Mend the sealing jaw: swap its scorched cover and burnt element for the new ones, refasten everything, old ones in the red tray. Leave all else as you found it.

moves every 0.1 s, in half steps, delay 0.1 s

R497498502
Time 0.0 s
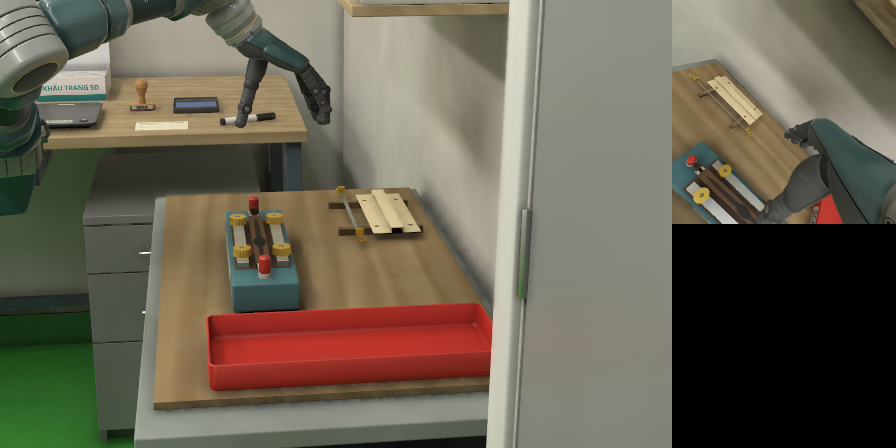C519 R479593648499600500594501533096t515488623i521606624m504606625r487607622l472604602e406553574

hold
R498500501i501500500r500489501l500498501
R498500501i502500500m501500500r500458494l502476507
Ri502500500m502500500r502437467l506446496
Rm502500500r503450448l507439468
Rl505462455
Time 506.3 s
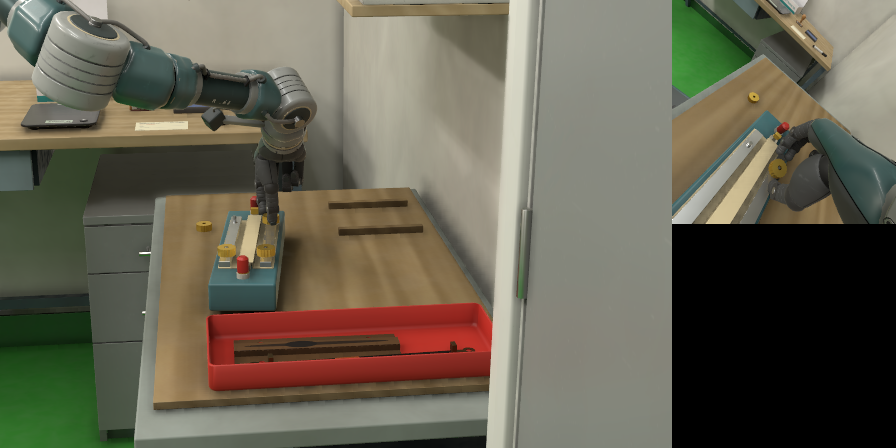C519 R474632658500600500475500597035t515522624i524571625m506571625r490540566l478540559e423559585

R499500503500388500500
R497502502498388501500t500502500i500498500m500498500e561498589
R497502502498388501500t500504500i500495500m500496500
R498502501497388499500
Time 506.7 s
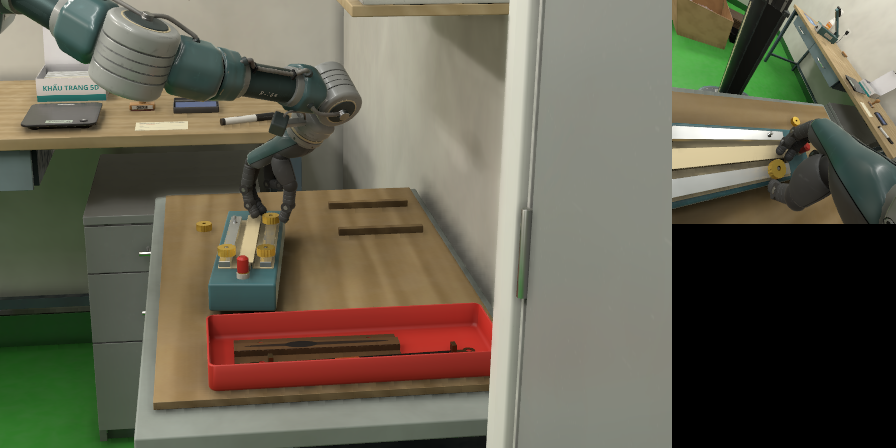C519 R474632659499600501413499549033t515523624i524570625m506570625r490540566l478540560e436560601

R497504499497388499500t500504500i500495500m500496500e537488574
R497502499497396499500t500503500i500495500m500496500
R498500501497434499500t500503500i500495500m500496500
R498500501499474498500t500503500i500497500m500496500
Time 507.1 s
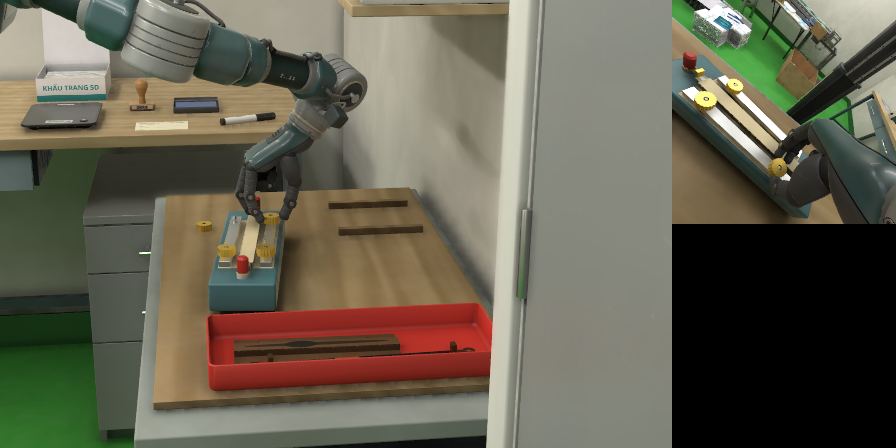C519 R474632659499600500403499475023t515527624i524564626m506565625r490540566l478540560e443558615

Rt500504500i499500499m500496500
Rt500499500m500496500
Rt500503499i499496499m500499499
Rt501511497i499491499m500496498r500500498l501500498
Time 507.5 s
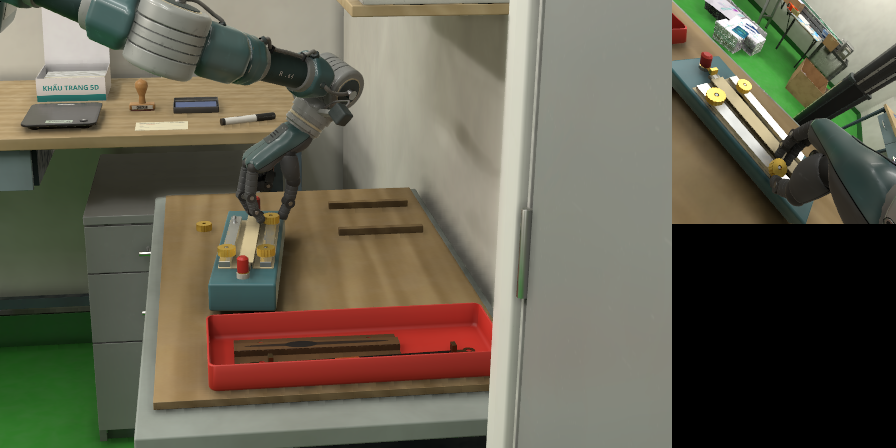C519 R474632659499600500404500471021t515528624i524565625m506562625r490540566l478540560e444557616

R498500501500524500500t502518494i499489497m499492496r500500497
R498500501500568500500t502519494i498489496l501500497
R498500501500600500500i498488496m500491496r500500497e475514452
R497500499500610500500m500492497r500500497l500500498
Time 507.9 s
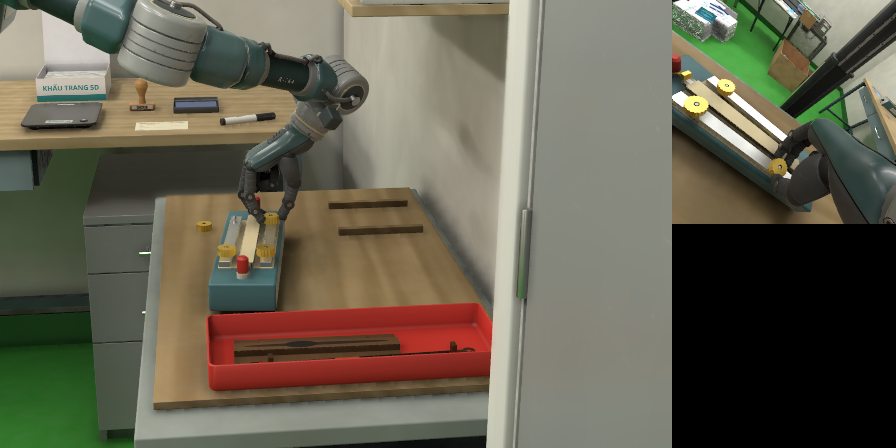C519 R474633659499600500400499502017t514531623i524563625m506561624r490540563l479540557e443559614

R497500499500610500500t504518495r500500497l500500498e458508425
R497500499500610500500r500500497l500500498
R496500501499612498500
R496500501499612498500t505518494r500501497l500501498e437496415
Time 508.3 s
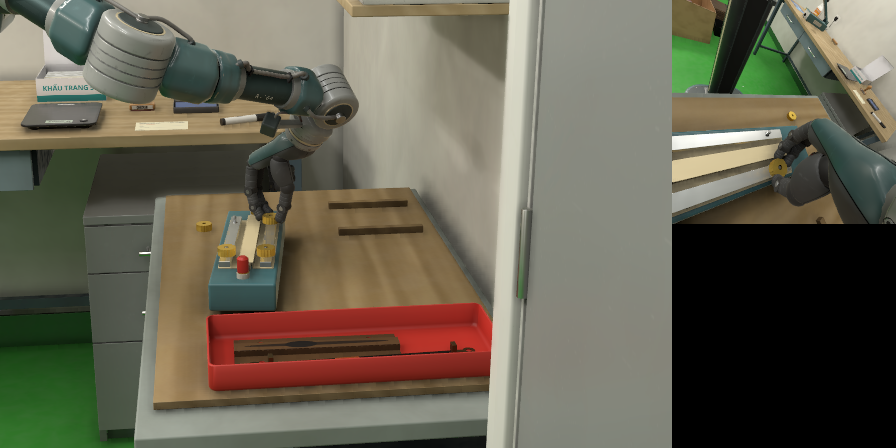C519 R474633659499600500432500573017t513531624i524563625m506561624r491540559l479540554e434561599

R496500501502610499500
R496500501502606499500
R496500501501598497500t506518494r499501499l500501498
R494500502499584498500e468476461
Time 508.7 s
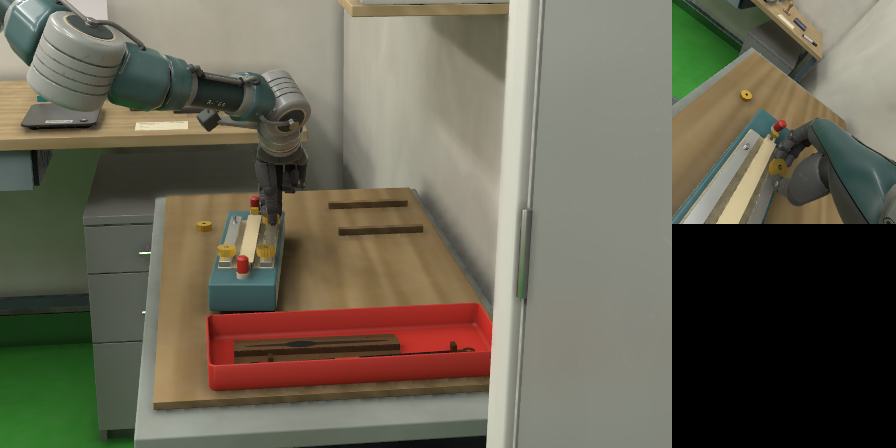C519 R474632658499600500504500600017t513531624i524563625m506561624r491541557l479541553e422559583

R494500502500572500500
R494500502500564500500i498488496r500501499
R494500502499558498500
R493500504499554498500
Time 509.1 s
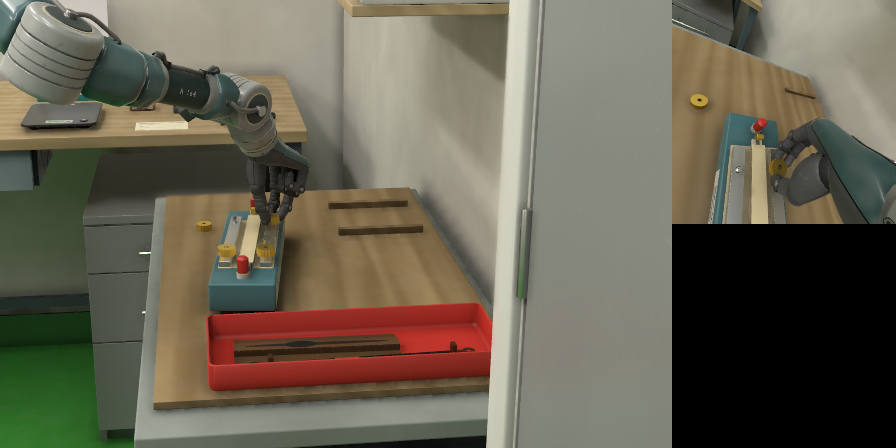C519 R474632658499600500553501585017t514531624i524563625m506561624r490542556l478541551e416556577

R493500504499554498500
R493500504499562498500
R493500504499574498500
R495500503500590500500
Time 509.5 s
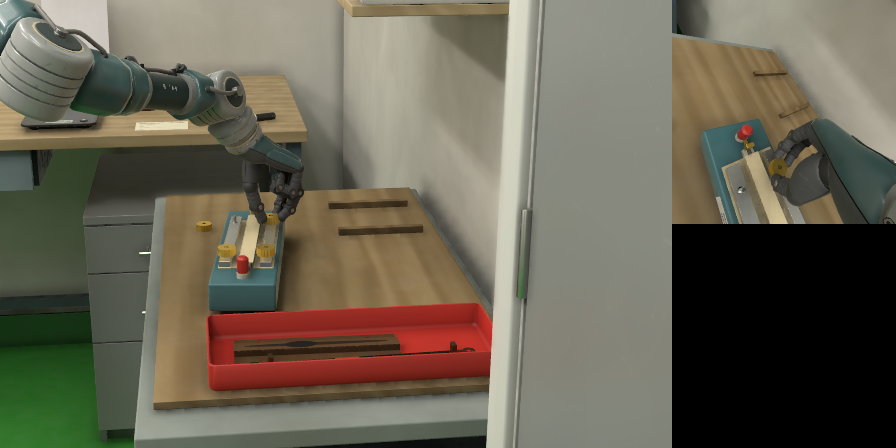C519 R474632658499600500584501555017t514531624i525563625m506561624r490542556l478541551e413560577

R496500505500602500500e510562544
R496500505497608499500i497487496m500493498r500501500
R496500505497610499500t503512497i498491498m500496499
R496500505497612499500t501503500i500498500m500499500r499500500e530568590
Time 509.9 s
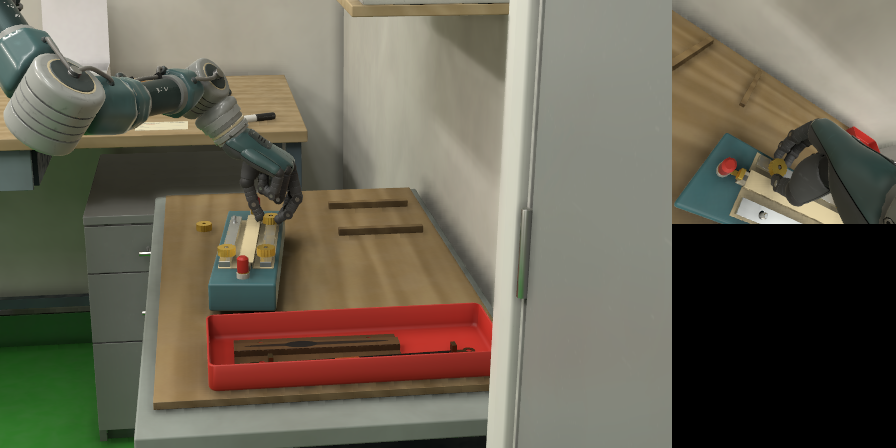C519 R474632658499600501599501484017t515530624i524563625m506561625r490543556l478541551e414573585

R496500505497600499500t500499500i501501500m500501500r500499500
R496500505497558499500i500502500m500502500
Rt501499499i500503499m500502499
R497500502498502501500t501498500i500503500m500502500
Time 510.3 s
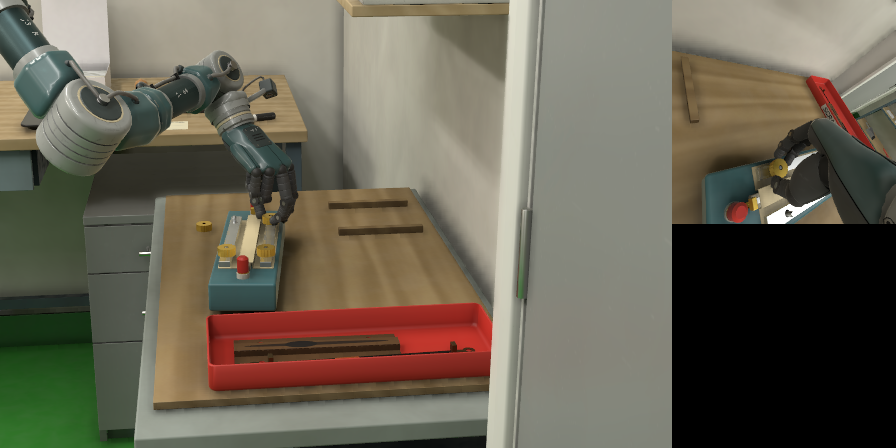C519 R474633659500600500575501434021t514528624i525564626m506563625r490542556l478541551e418584600

Rt501494500i500507500m500507500r500499502l500499501
R498498504m500507500r500497503l501497503
Rt501495500i499504500m500505500r500499506l501498505
Rt500499500i499501500
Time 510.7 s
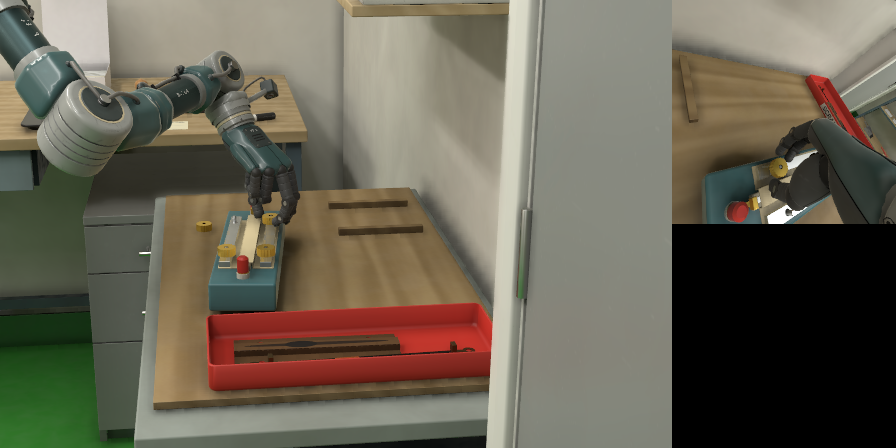C519 R474633659499600500575501434033t515523624i525571626m506570625r490540559l479539553e419584601

R498498501500468500500r500499503l500500502
R498496501500424500500r500500502l500500502e483454430
R496496498500396500500r500500502
R497494499500388500500r500500502
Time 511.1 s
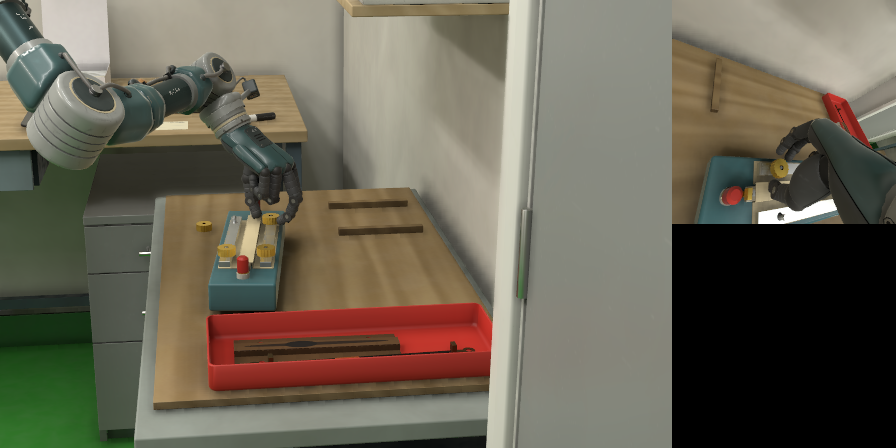C519 R474632659499600500593501463034t515523624i524572626m506571625r490540563l479539557e417580595

R497496502502388499500r500500502l500500502e474428424
R498494501502392499500
R497496499502402499500r500501501
R498496501503414501500
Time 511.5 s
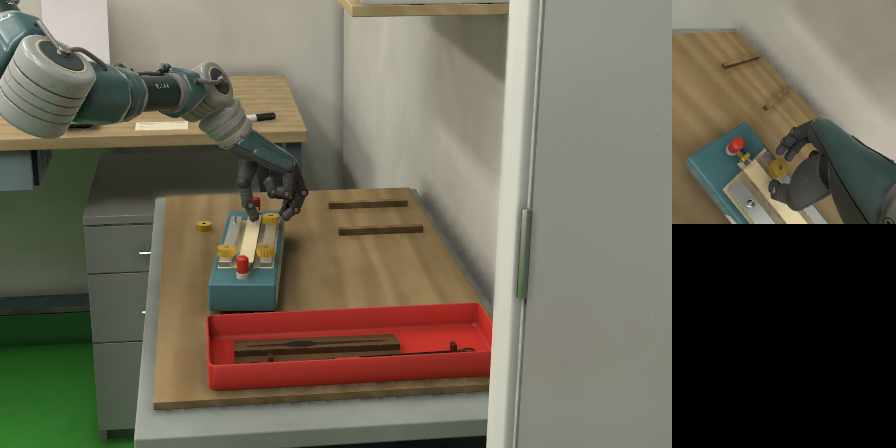C519 R474632659499600499592501540034t515523624i524572626m506571625r490540565l478539559e413566580

R498498501503428501500l501500501
R500496500502440499500
R500498500500446500500
R500498500500446500500
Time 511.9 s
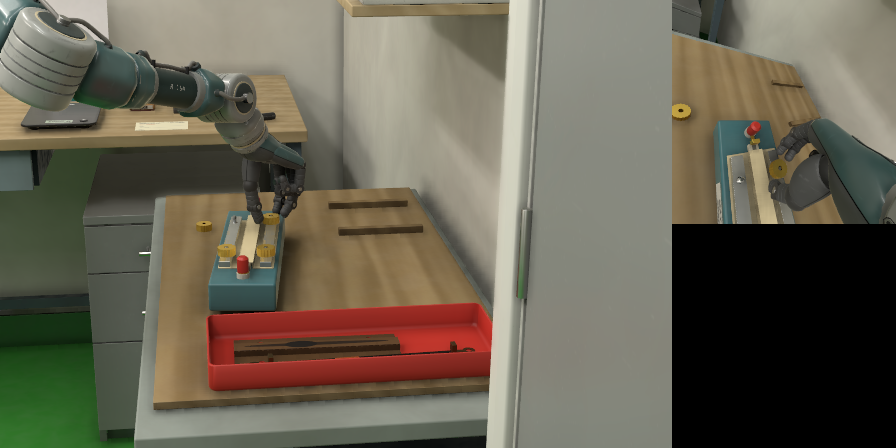C519 R474632659499600500561501579034t515523624i524572626m506571625r490541566l479539560e414557576

R498498501500440500500
R497498502500434500500
R498498504500424500500
R498498504501410502500
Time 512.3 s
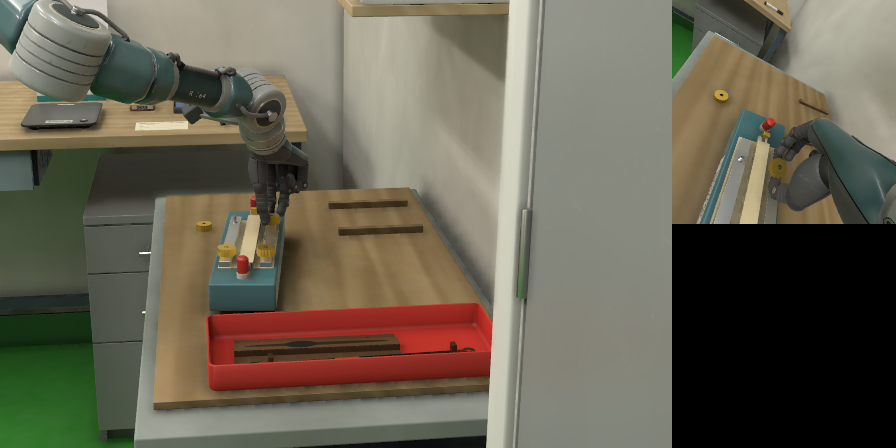C519 R474632658499600499521501598034t515523624i524572626m506571625r490541566l479539560e418555579

R498498504503398501500e552516557
R498498504503392501500
R499500503500388500500
R497500502500388500500
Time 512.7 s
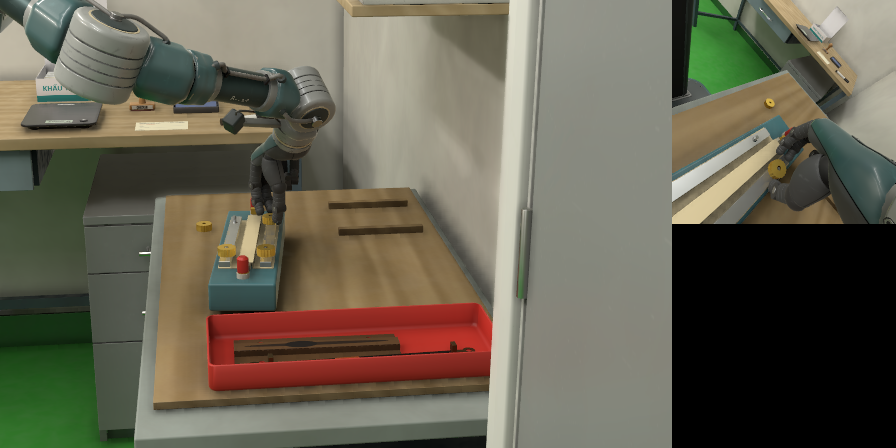C519 R474632658499600500449499586034t515523624i524572626m506571625r490541566l479539560e428558589

R497502502499388498500t500504501i500494500m500496501e558496589
R498502501497388499500
R498502501497388499500t500504500i500494500m500495500
R497504499497388499500t500506500i500494500m500494500e533488569
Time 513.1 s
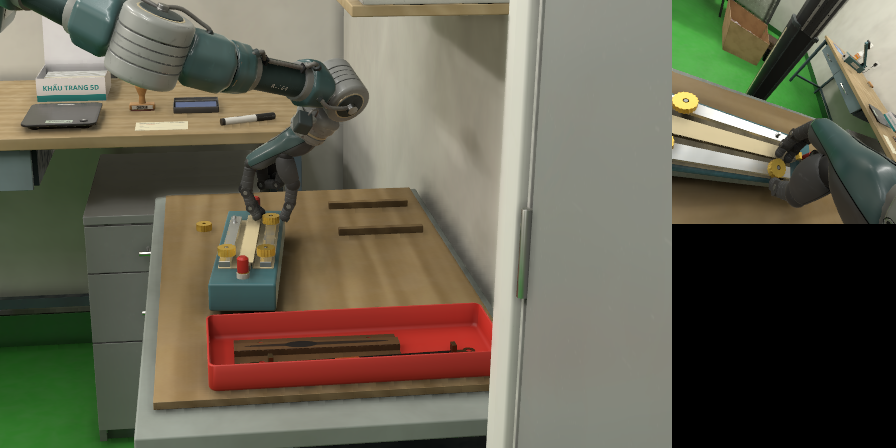C519 R475632659499600501403499523026t515526625i524566626m506567626r490541566l479539560e440558607

R497502499497408499500t500506500i500494500m500494500
R498500501497450499500i500496500m500494500
Rt500499499i500499499m500494499
Rt500506499i499494499m500498499
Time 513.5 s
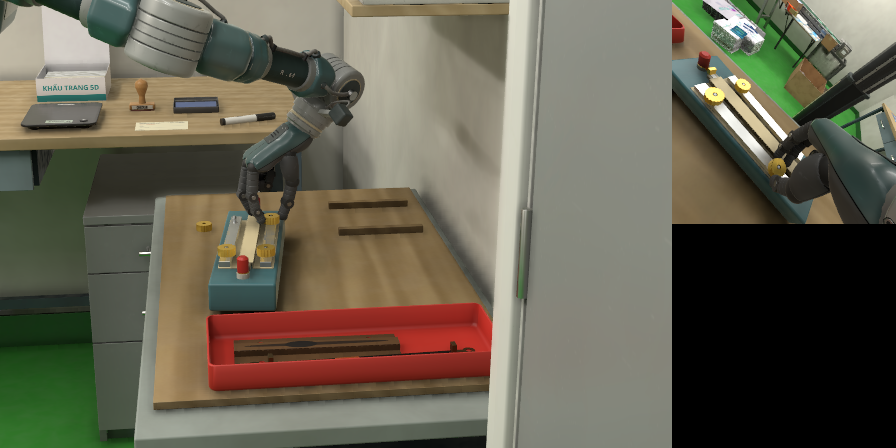C519 R474632659499600500404499471019t515529625i524564626m506561626r490541566l479539560e444557617

Rt501517495i498489497m500494497r500500498l500500498
R500500500499520498500t503527491i498485495m500490495r500500497l500500497
R500500500499560498500t504530489i497483494m500487494
R499500498500592500500t504528489r500500497l501500497e478514455
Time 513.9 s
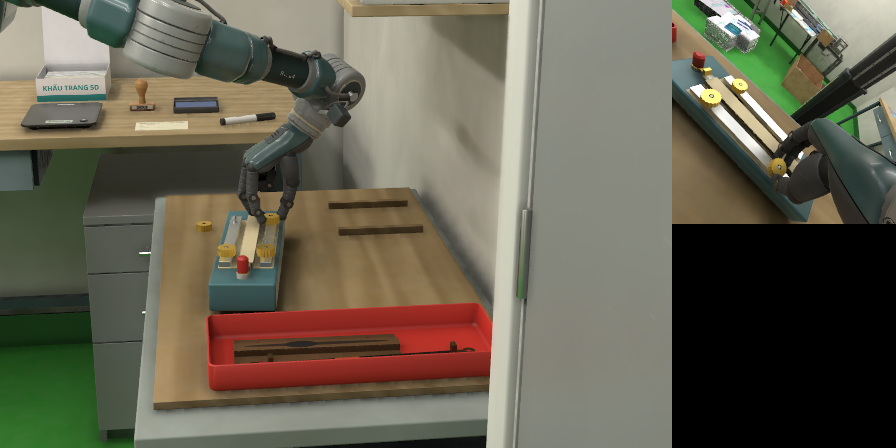C519 R474633659499600500402499481016t513531624i524562626m506561625r491540564l479539557e444557617

R497500499500604500500t505528489i497484494r500500497
R497500499499608498500t506528489l501501498e462508427
R497500499499608498500t507528489r499500497l500500498
R497500499502608499500
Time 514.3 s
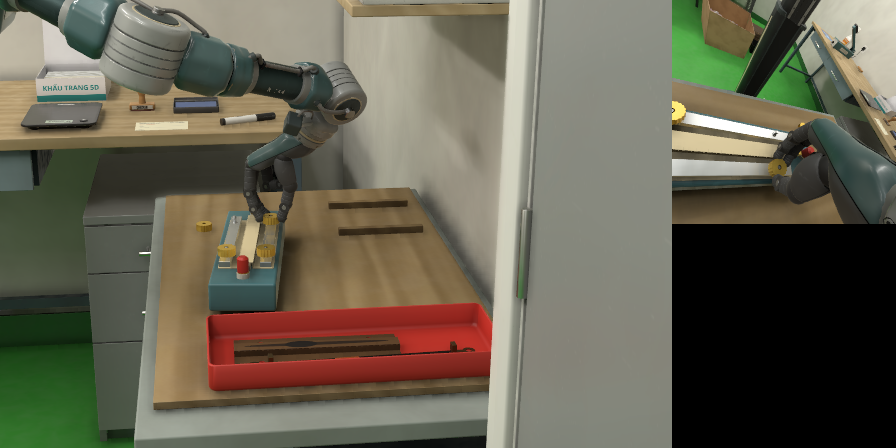C519 R474633659499600499415500553015t512531624i525562626m507561626r491540561l480539555e438559605

R497500499502608499500t508528489r500501497l500500498e440498415
R494500499500608500500
R494500499499606498500
R494500499499600498500r499501498l500501499e449480440
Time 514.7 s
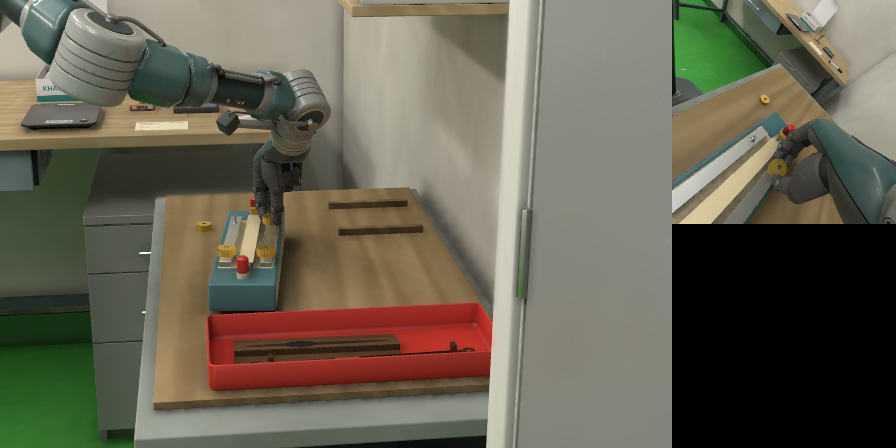C519 R475633659499600500476500597016t513531624i525562626m507561626r490541558l479539552e427559588

R493500500500590500500
R494500502500578500500
R494500502500568500500t508528489m498486493r500502499l500501499
R492500503502560499500
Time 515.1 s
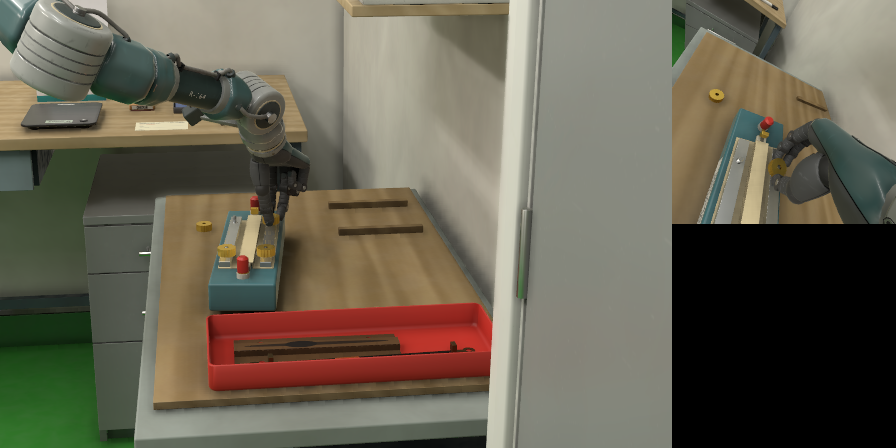C519 R475633658499600499537501593016t513531624i525562626m507561626r490542556l478541551e419555579

R492500503502554499500
R493500504500552500500
R493500504500554500500
R493500504500562500500
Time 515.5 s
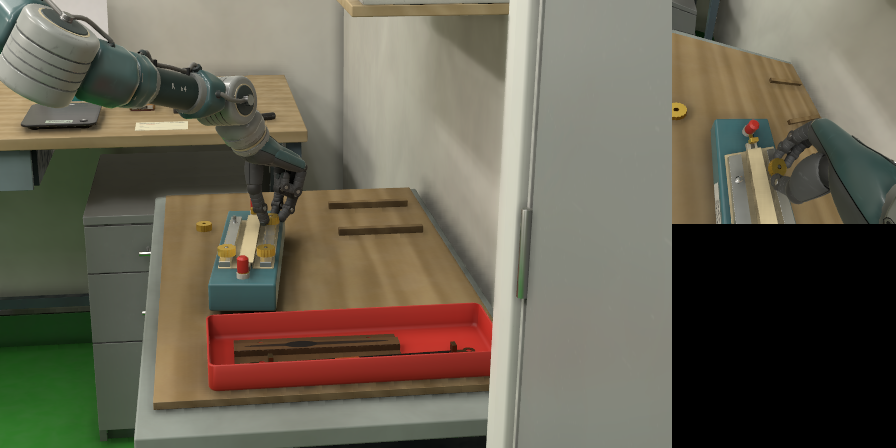C519 R474633658499600500570501572015t514531625i525563626m505560625r490543556l478541551e415556576

R493500504500574500500t508528489i497483494m500488495
R494500506500588500500e500550526
R494500506499598498500e513556542
R494500506499592498500
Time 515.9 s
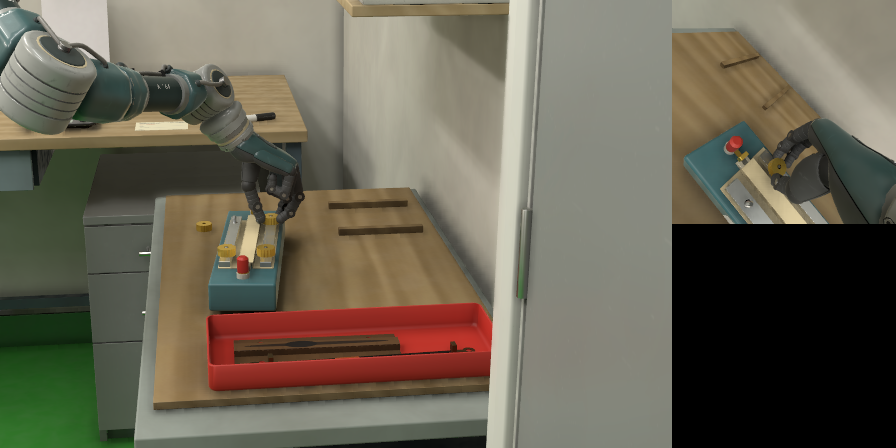C519 R474633658499600500597501523015t515531625i525563626m505560625r490543556l478541551e413565579

R496498508499556498500
hold
hold
R497500507502528499500
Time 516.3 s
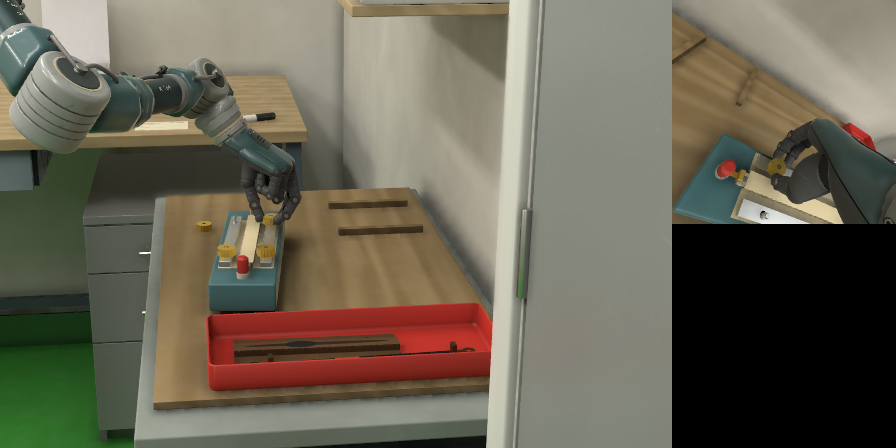C519 R474633658499600499599501490015t514531624i525562626m505560625r490543556l478541551e415572586

R497500507502550499500t508529488i496482493m500487494
R497500507500540500500
hold
hold
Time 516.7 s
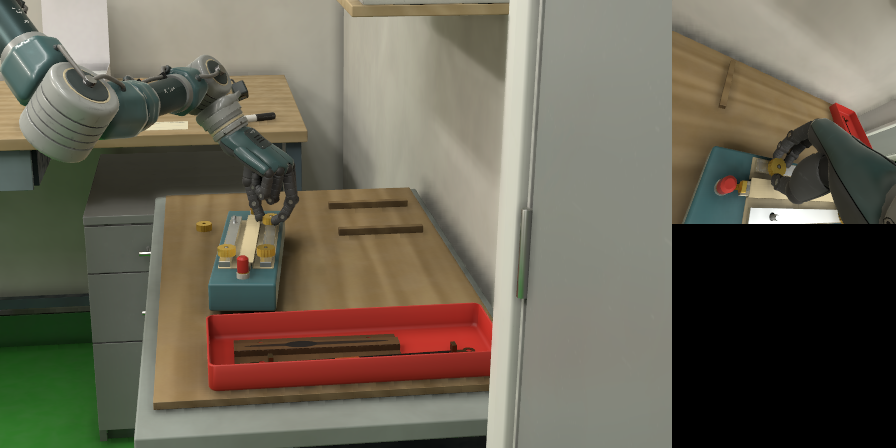C519 R474633658499600500594501466015t514531624i526562626m506560625r490543556l478541551e417577591

hold
R497500507500526500500t509530487i495482493m500487493
R497500507500548500500t510531487i495481493e515524541
R498500508499538498500
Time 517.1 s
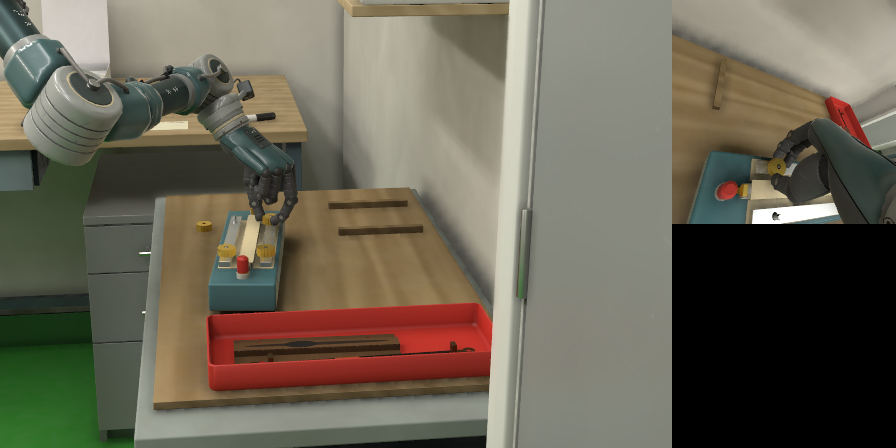C519 R474633658499600500589501455015t514531624i525562626m506560625r490543556l478541551e418578593

Rm499486493
R499500506502502499500
hold
hold
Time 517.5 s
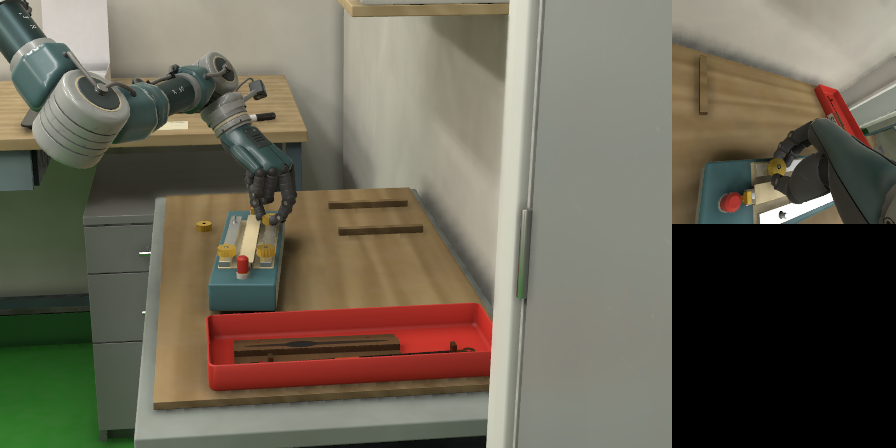C519 R474633658499600500584501445015t514531624i524562626m507560625r490543556l478541551e419580597

R499500506500528500500
R499500506499550498500
R500500507499540498500
hold
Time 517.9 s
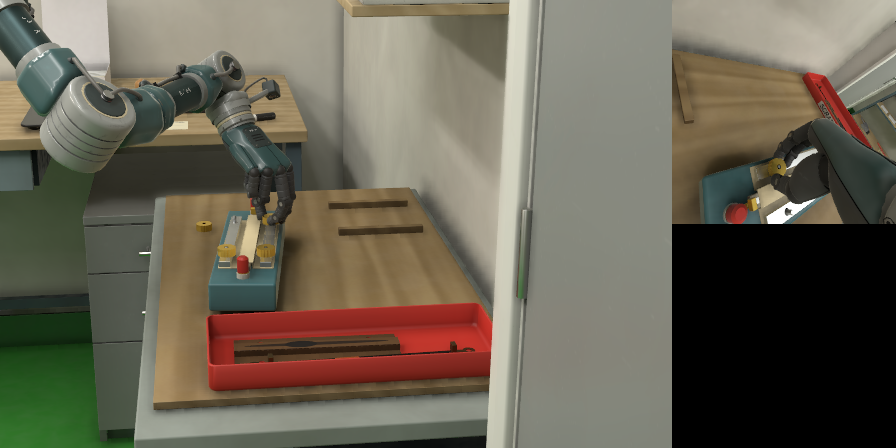C519 R474633658499600499570500429015t514531624i524562626m507560625r490543556l478541551e420583601

R499498506502504499500
hold
R499498506502494499500t509524491i497486495m499489495
R501498504502458499500t502508498i499495499m500496499e495474460
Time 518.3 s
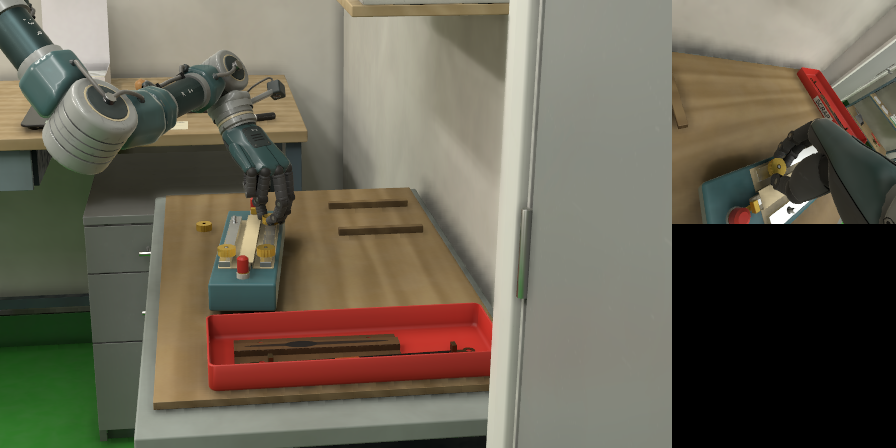C519 R474633658499600500568500427015t515531625i524562626m506560625r490543556l478541551e420584603

R501496504500418500500t500507499m500498500r500497510l501498509
R499496506500398500500t500517495i498489497m500494498r500497508l501498507
R499498506502394499500t500528490i498484494m500491495r500499504l500500503
R497500507503394501500t499531488i497483494m500488494r500500497l501500498e471432423
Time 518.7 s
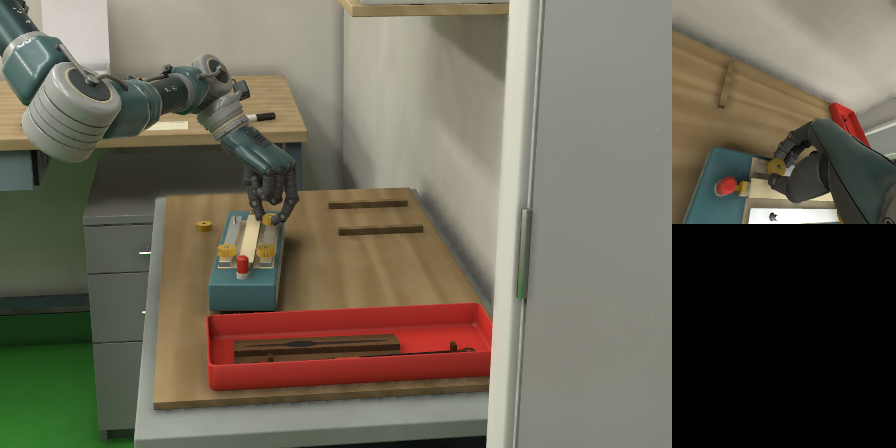C519 R474632658499600499597501475017t518530625i524563626m506560626r490541563l479539557e417577591

R496500505502400499500l501501498
R496500505502436499500r500500497l501501498
R496500505502476499500r500501497l500500498
hold
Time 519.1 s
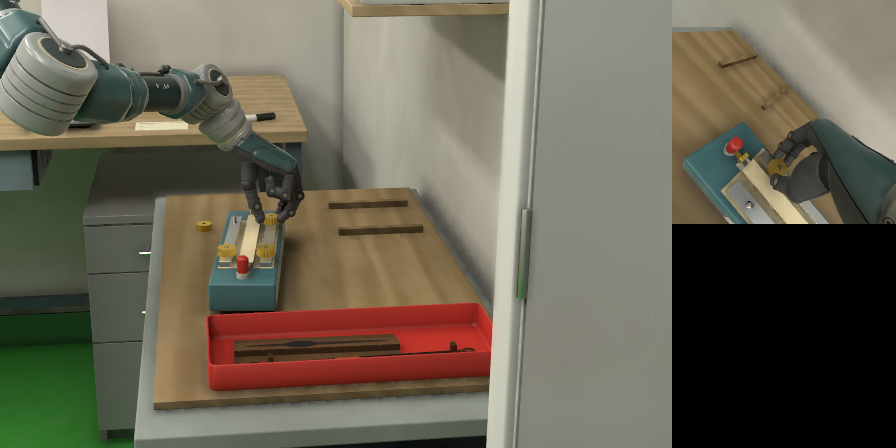C519 R474632658500600499595501531016t515531625i525562626m506561626r490541559l479541554e413565580

Rr500501498l500500498
R496500505500506500500t503531487m499486493r500501498l500501498
R496500505501534502500t503532487i497483494m499485493
R498500504501564502500r499501499l500501499
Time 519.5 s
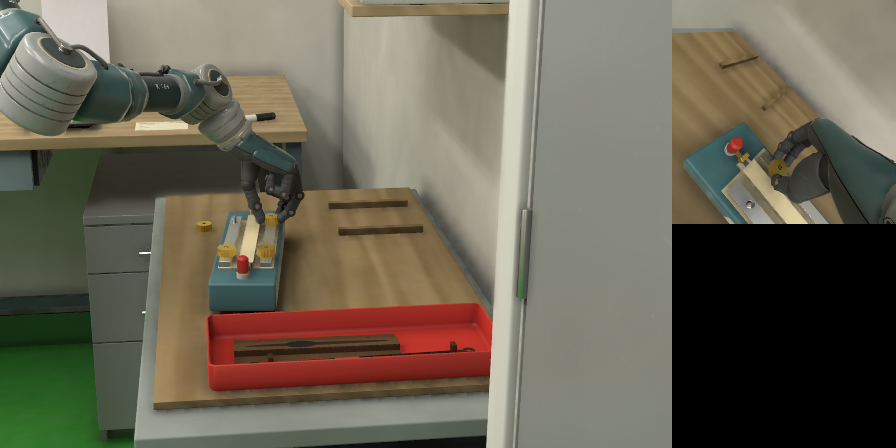C519 R474632659500600500596500528016t513531625i525562626m505561626r490542557l478541552e413565579

R498500504500582500500t505532487l500501499e518546546
R497500502499586498500t507532487m500484492
R497500502499586498500
R497500502500580500500
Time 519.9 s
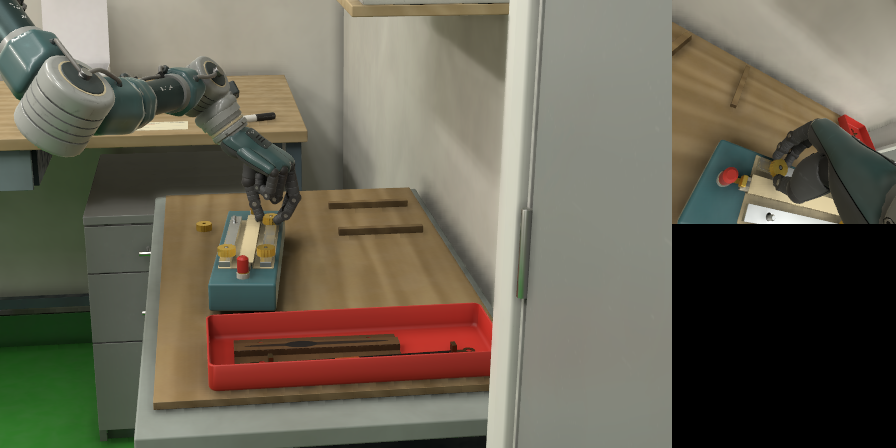C519 R474633659500600500596500473015t511532624i526561626m505561626r490543556l478542551e416574588

R497500502498552501500
R497500502498522501500t509532487
hold
hold
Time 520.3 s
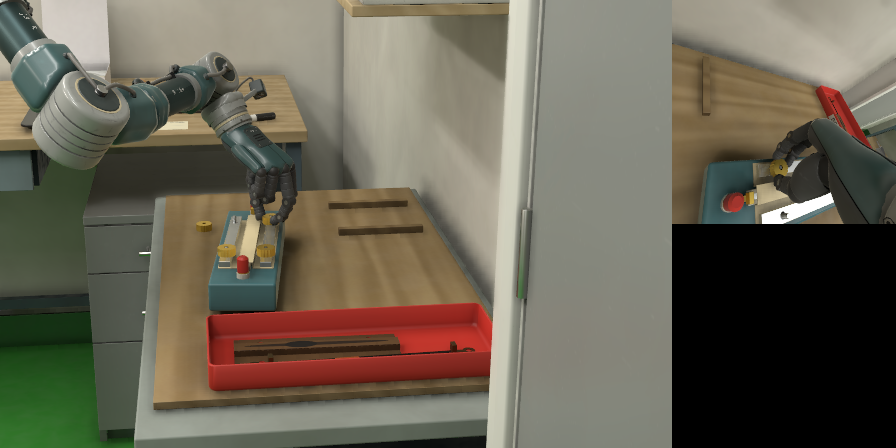C519 R474633659499600500584501446014t510532624i526561626m505561626r490543556l478542551e419581597

R498500501500530500500t511532487e510510522
R497500502500552500500
R497500502499540498500i495483493
hold
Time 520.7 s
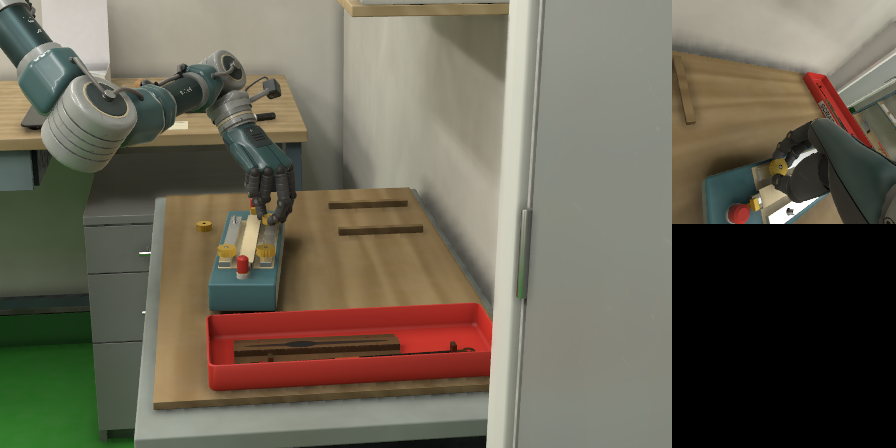C519 R474633659499600500570501428015t513532625i526561626m505561625r490543556l478542551e420583602

R498500501500504500500
hold
hold
Rt506525491i497486495m501488495
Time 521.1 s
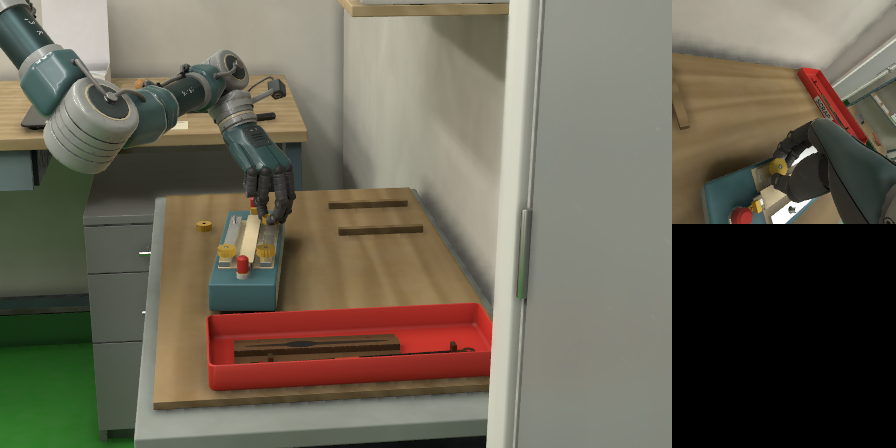C519 R474633659499600500567501426015t514532625i525562626m505561625r490543556l478542551e420584603

Rt502509498i499495499m500496499
Rt500499500i500501500m500501500
Rt500499500
Rt500499500i499502500m500502500
Rt500498500i500502500m500502500
Rt501494499i499505499m500506499r500499501l500499501
Rt501491499i499507499m501510499r500498504
Rt502491499i499505499m501507500r500499504l501498505
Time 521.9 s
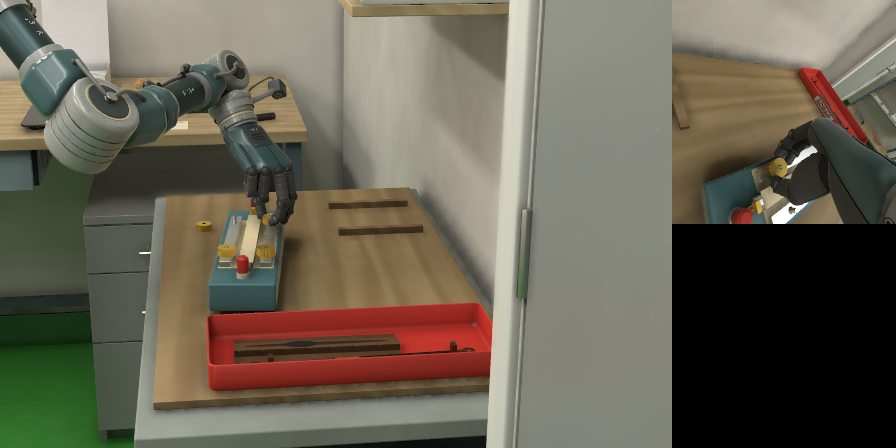C519 R474633659499600500567501426025t514527624i525567626m505567625r490542557l478541551e420584603

Rm501502501r500499507l501499503
R497498502500494500500i500499500l501499506
R498496501500468500500t500501500r500499505
R498494501500440500500t500503500r500500502
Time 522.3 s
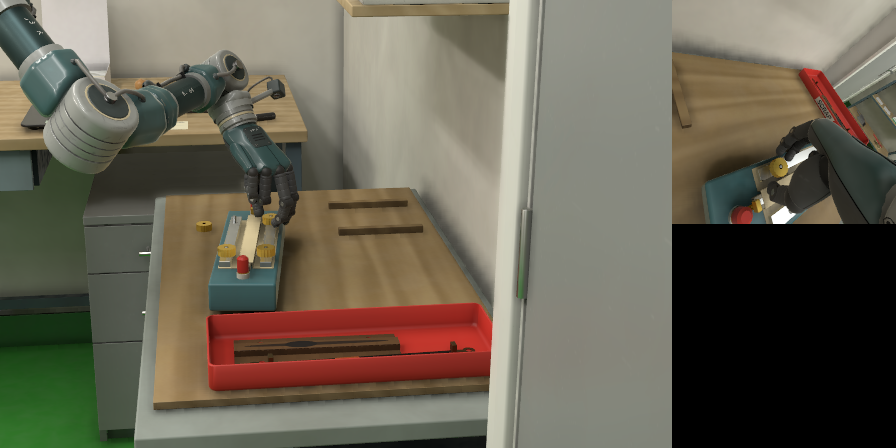C519 R474633659499600500570501429036t516520624i524571625m506571626r490540564l478539557e420584603

R497494499502426499500t499503501r500500501l500500502e484456432
R497496499502424499500
R498498501502424499500
R499500503502430499500t500502500i500497500m500496500
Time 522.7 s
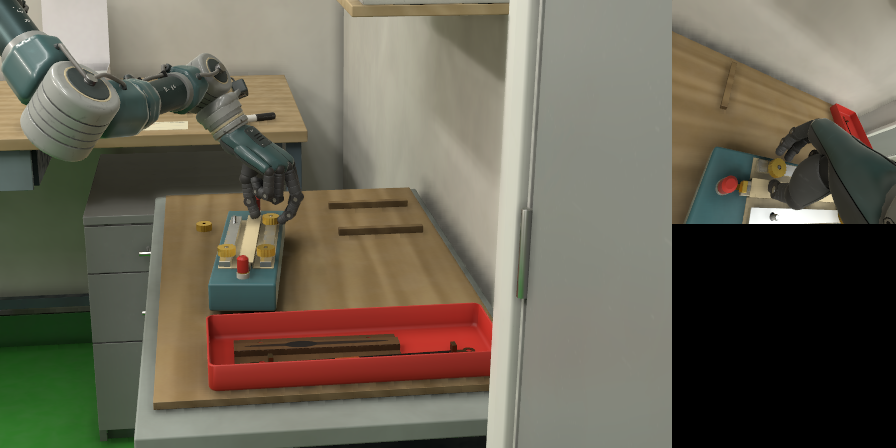C519 R474632659499600500597501474033t515523625i524570625m506571626r490540566l478539560e417576591

R497502502500454500500t500506500i500495500m500494500
R498502501i500495500m500494500
Rt500505500i500495500m500494500
Rt500505500i499495500m500494500
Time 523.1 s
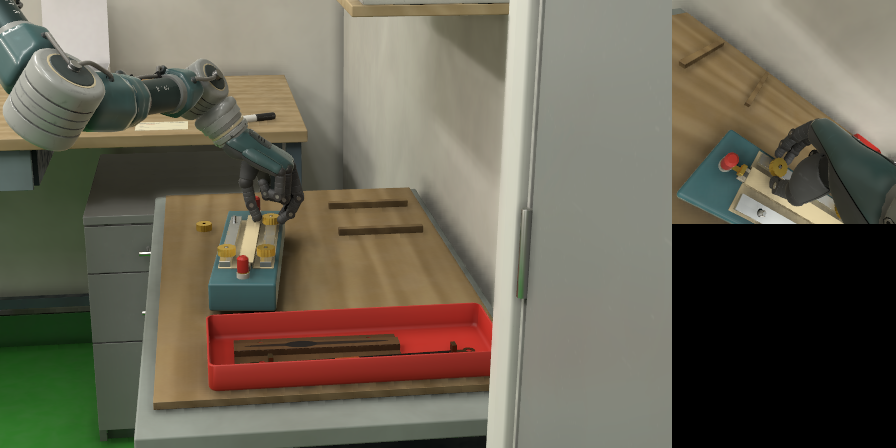C519 R474633659499600500600501501023t515528625i524565625m506565626r490540566l478539560e414571584

Rt500505500i499497500m500499499
Rt501506498i499497499m500496498
R497500502500504500500t502516495i499492497m500492496r500500498l501500498
R497500502500528500500t502521492i498489496m500488495r500500497e510510515
R498500501500548500500l501500497
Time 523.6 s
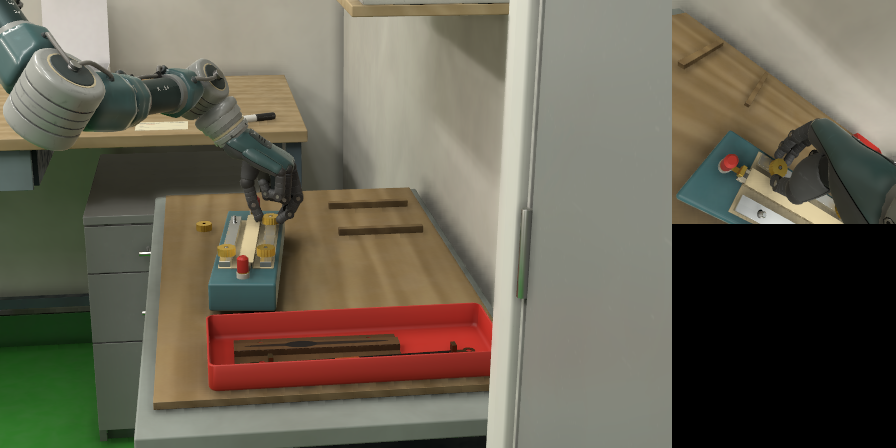C519 R474633659499600500600501500018t515530624i524563625m506563626r490540565l478539559e414571584

R498498501499538498500t503520493i498489496m500488495r500500497
Rt506523492i498488496m499487495r500500497l501500498
Rt507526491i498487496m499485494l501500498
Rt508529488i498486495m499484493r500500497l500500498
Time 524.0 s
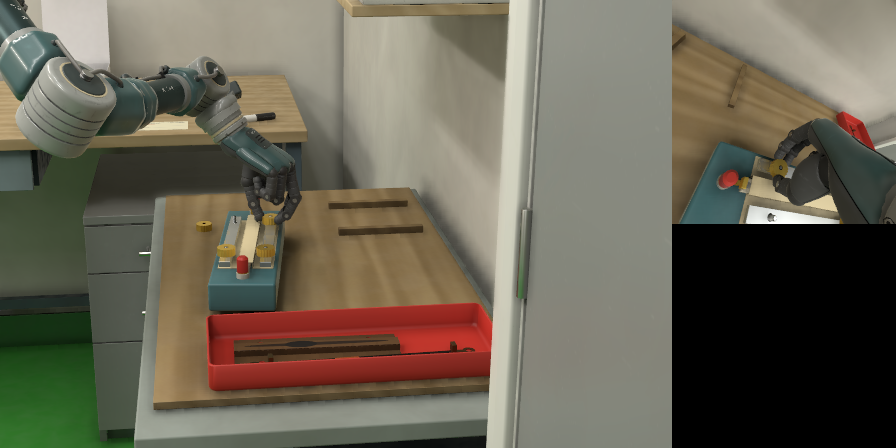C519 R474633659499600500597501476017t512531624i524562625m507562625r490540562l479539556e416575588

R497498502500504500500l500500498
R498500504500528500500i497486495r500501497l500500498
R498498504500548500500t508528489l500501498
R498498504500538500500
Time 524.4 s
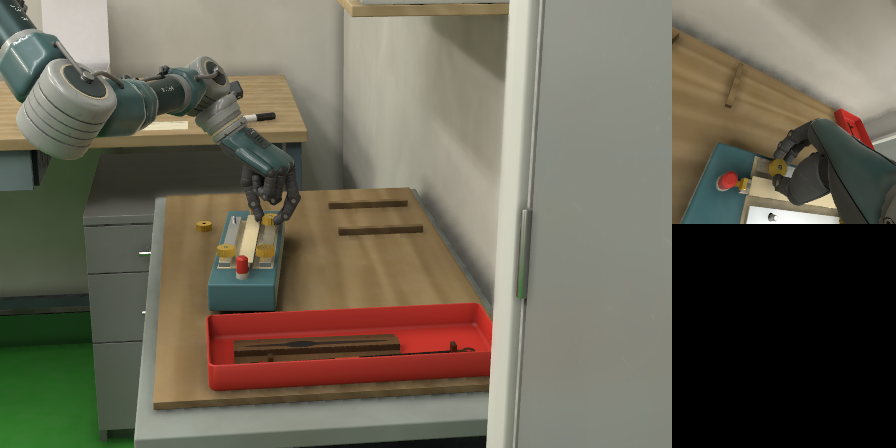C519 R474633659499600500595501469016t512531624i525562625m507562626r490540559l479539554e417576590

hold
Rt510529488r500501499l500501499
hold
R497498502500504500500
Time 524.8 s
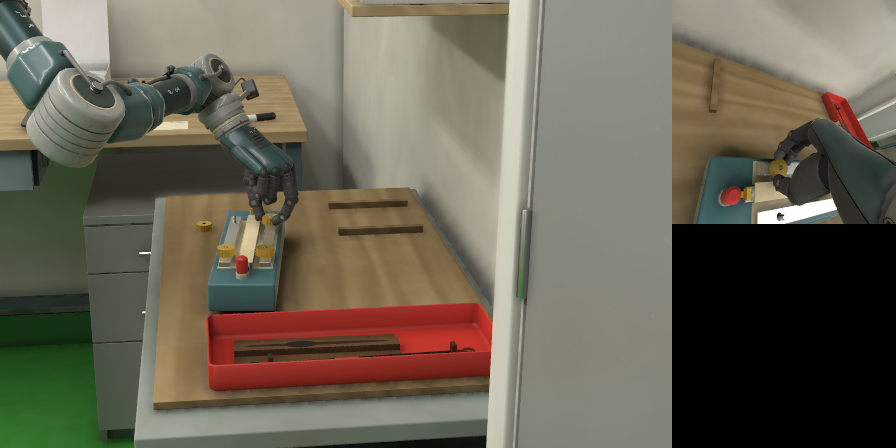C519 R474633659500600500589501454016t511531624i524562625m507562626r490541557l478541552e418579594

R499498503500528500500t511529488r500501499l500501499
R499500503500548500500e515520541
R498498504498538501500
hold
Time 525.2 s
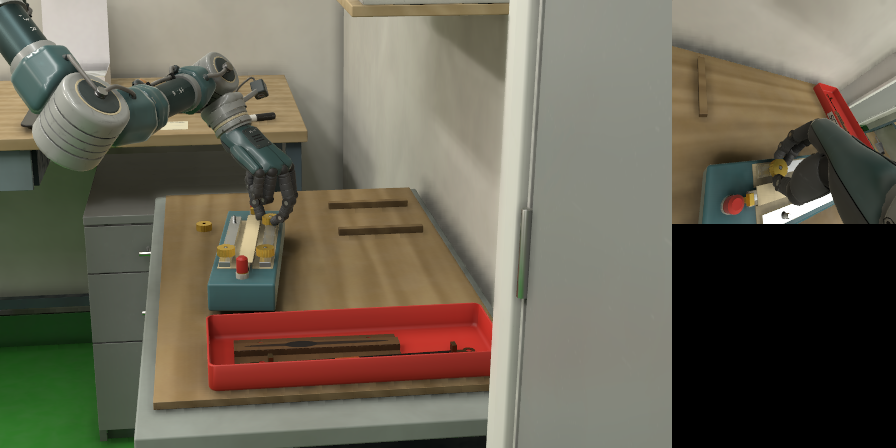C519 R474633659500600501579501439016t512531624i524562625m507562626r490542556l478542551e419582598

R498498501500504500500
R497498502t512529488r499501500
hold
Rt510522492i498489496m498487494
Rt503508498i499496499m499495498r501500500
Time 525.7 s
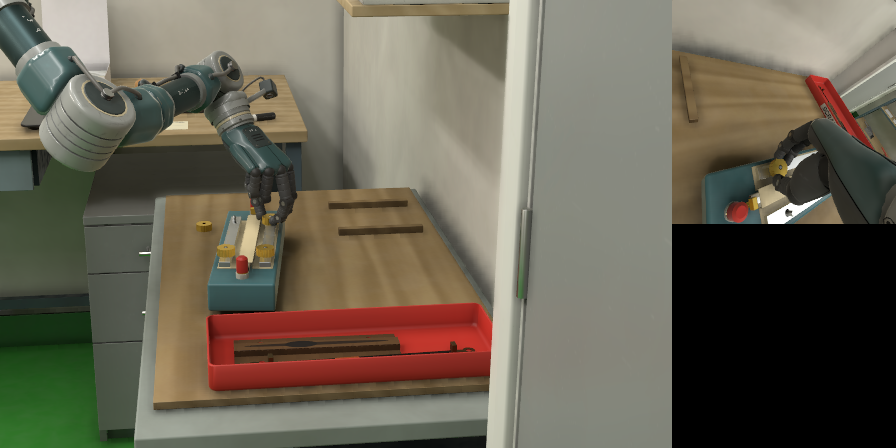C519 R474633659499600500575501434016t512531624i524562625m507562626r489543556l478542551e420582600

Rt500499500i500501500m501500500r501499500
Rt500499500i500501500m501501500
Rt501498500i500502500m501502500
Rt501498500i500502500m500502500
Rt501494500i499505500m500505499r500500501l500499501
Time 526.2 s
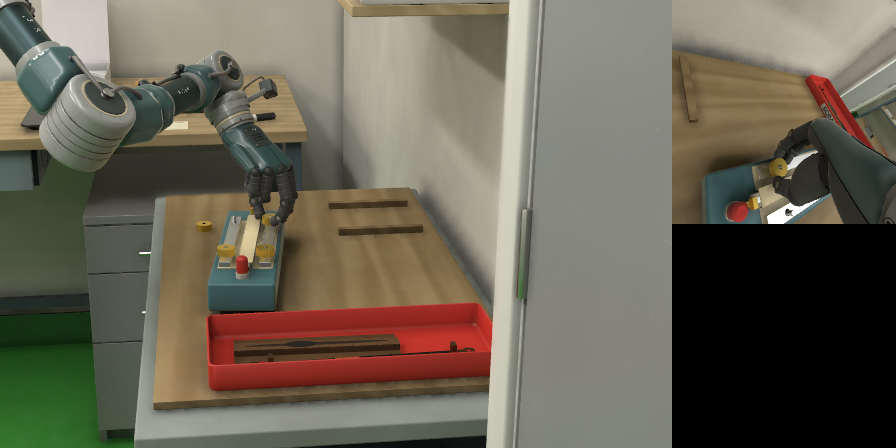C519 R474633659499600500575501434021t511529624i525565625m507565626r491542556l478542551e420582600

Rt502493500i499507500m499508499r500499502l501497503
Ri499505500m499506499r500498506l501498505
Rt502498500i500502500m499502500l500499503
R498496501l500500502
